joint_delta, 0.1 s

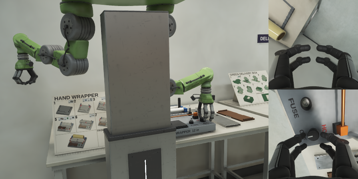R joints 77 -27 45 85 132 131 66, 148 -503 73, -1 1 -100, 98 -20 -1, 39, tips 18 -28 147, 18 28 147, -18 27 146, -18 -27 146. L joints 35 17 78 17 120 147 30, 497 492 311, 0 0 -100, -57 82 0, 14, tips 18 15 131, 18 -15 131, -18 -15 130, -18 15 131. Torso joints 843. Base. Camera -947 273 462, 94 -29 -15, -30 -95 -4

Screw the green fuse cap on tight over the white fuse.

R500487531505473540473499t500499500i500500500m500500500r500500500 Lt500500500i500500500m500500500r500500500 B500500500
